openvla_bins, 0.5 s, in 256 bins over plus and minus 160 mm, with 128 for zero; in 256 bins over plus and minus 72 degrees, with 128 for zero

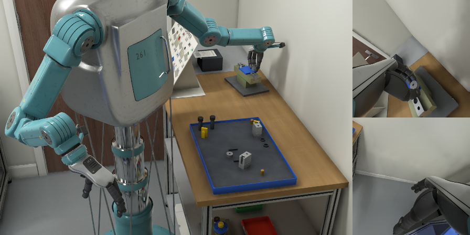R -188 217 1176, 1 85 52, 86 26 -44, 96, tips 15 -12 123, 21 106 124, 4 106 125. L 373 -239 2174, 1 85 52, 31 49 -81, 23, tips 15 -28 125, 24 -67 126, 7 -66 126. Base. Camera 1888, -1 -85 -52

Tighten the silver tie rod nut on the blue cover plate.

128 128 128 128 128 128 255 128 128 128 128 128 128 128 128 128 128 128 129 128 184 162 4 129 113 122 128 136 125 127 135 124 128 128 128
